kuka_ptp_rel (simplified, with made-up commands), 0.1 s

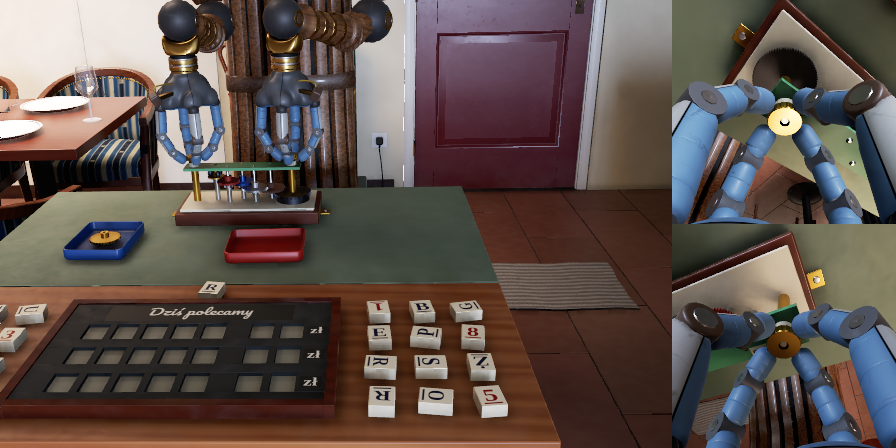R joints 47 -10 -46 110 -7 -103 157, 482 -197 900, 0 0 -100, -93 -36 0, 29, tips 0 -24 179, 24 0 179, 0 24 179, -24 0 179. L joints -15 2 -14 100 0 -103 -161, 495 16 900, 0 0 -100, 98 -18 0, 30, tips 0 24 179, 24 0 179, 0 -25 178, -25 0 179. Torso joints 601. Base. Camera 2003 87 1337, -93 1 -37, 3 100 -3

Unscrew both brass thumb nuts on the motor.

R: PTP_REL {A1 -0.24, A2 0.07, A3 0.20, A4 -0.01, A5 0.09, A6 -0.02, A7 -1.03}
R: GRIP(20.9)
R: SET_thumb({thumb_x 0.0, thumb_y 1.4, thumb_z 0.0})
R: SET_index({index_x 2.4, index_y 0.0, index_z 0.9})
R: SET_middle({middle_x 0.0, middle_y -1.2, middle_z 0.0})
L: PTP_REL {A1 -0.03, A2 -0.04, A3 0.02, A4 0.06, A5 -0.02, A6 -0.04, A7 1.10}
L: GRIP(24.9)
L: SET_thumb({thumb_x 0.0, thumb_y 2.3, thumb_z -0.2})
L: SET_index({index_x -1.6, index_y 0.0, index_z -0.5})
L: SET_ring({ring_x 1.0, ring_y 0.0, ring_z 0.0})
